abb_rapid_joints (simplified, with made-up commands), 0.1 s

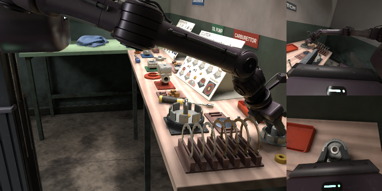R joints 73 27 -96 42 -31 -3 -86, 779 -260 5, 60 11 -79, 17 -98 0, 39. L joints 28 100 -64 144 12 30 -104, 345 86 271, 27 -96 -7, -93 -28 25, 110. Torso joints 786. Base. Camera 284 -906 388, 12 93 -36, 99 -13 -1
T_ROB_R: MoveAbsJ [73.3,27.4,-96.3,41.8,-31.3,-3.1,-85.6], v10, fine, tool0;
T_ROB_R: g_MoveTo 38.6;
T_ROB_L: MoveAbsJ [28.2,100.2,-64.3,143.9,12.0,29.8,-103.9], v10, fine, tool0;
T_ROB_L: g_MoveTo 110.0;
Set_torso [785.8];
Set_base [0.0,0.0,0.0];

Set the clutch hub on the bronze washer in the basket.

T_ROB_R: MoveAbsJ [73.2,26.8,-96.4,40.3,-31.2,-2.4,-85.9], v60, fine, tool0;
T_ROB_R: g_MoveTo 0.0;
Set_base [0.0,0.1,0.0];
